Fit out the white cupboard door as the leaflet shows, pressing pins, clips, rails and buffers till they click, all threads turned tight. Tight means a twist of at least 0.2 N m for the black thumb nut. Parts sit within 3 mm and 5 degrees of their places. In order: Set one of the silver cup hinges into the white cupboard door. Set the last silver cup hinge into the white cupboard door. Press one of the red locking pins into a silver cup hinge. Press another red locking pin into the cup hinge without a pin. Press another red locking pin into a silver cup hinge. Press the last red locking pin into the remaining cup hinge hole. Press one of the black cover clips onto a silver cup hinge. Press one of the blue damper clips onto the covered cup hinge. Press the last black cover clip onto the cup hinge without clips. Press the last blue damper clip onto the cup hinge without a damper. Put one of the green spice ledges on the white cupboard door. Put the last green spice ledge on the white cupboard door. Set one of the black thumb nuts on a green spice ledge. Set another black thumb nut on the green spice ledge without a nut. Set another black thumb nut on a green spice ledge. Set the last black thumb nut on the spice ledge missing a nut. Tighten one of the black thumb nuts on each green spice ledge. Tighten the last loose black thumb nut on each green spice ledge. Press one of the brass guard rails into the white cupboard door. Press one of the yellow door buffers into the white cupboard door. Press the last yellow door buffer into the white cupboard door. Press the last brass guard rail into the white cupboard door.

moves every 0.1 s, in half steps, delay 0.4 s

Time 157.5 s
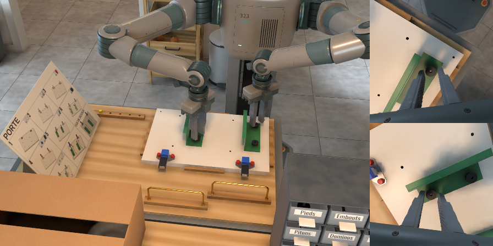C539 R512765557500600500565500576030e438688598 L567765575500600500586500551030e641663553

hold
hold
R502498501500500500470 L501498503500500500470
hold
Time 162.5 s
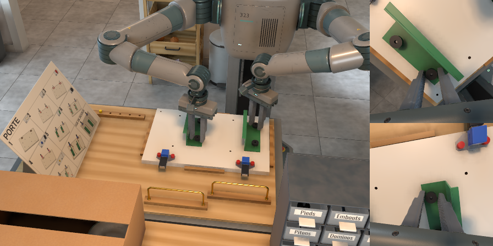C539 R511768557500600500403500524031e437693598 L567767575500600500416500554030e642670551

R502498501500350500500 L502498501500350500500
R501498503500350500500 L501498503500350500500
R501498503500350500500 L501498503500350500500e497496501
R501498503500352500500 L501500503500350500500
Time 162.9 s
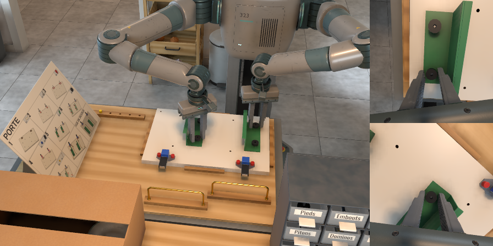C539 R511768557500600501418501443031e437692598 L567767575500600500404500472030e642669551

R501498503500352500500e503496499 L502498501500350500500e499490502
R501498503500350500500 L502500501500350500500
R502498501500350500500 L502498501500352500500
R502498501500350500500e503496499 L501498503500352500500e497494501
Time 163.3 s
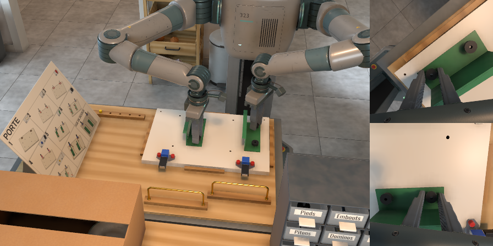C539 R511768557500600501489501401031e438692598 L567767575500600500458500409030e642668551

R502498501500350500500 L501498503500350500500
R502498501500350500500 L501498503501350498500
R501498503500350500500 L502498501501350498500e493492502
R501498503500350500500 L502498501499350497500
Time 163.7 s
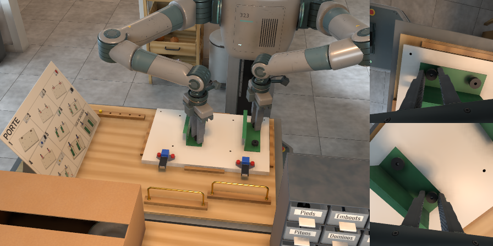C539 R511768558500600500567501426031e438691598 L567767575500600500540501408030e642667552

R502498501500350500500e503494497 L502498501498350499500
R502498501500354500500 L501500503498354499500
R502496501500390500500 L501500503500388500500
R501498503500438500470 L502498501500438500470
